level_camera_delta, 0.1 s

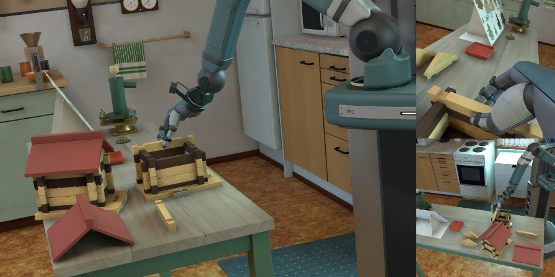R -171 431 1728, -51 84 -21, -31 5 95, 12, tips 15 33 125, 24 60 125, 6 60 126. Base. Camera 550, -3 24 97, 99 11 0

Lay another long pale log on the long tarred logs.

R500502500500500500504t500497500i500504500m500503500 B500500500
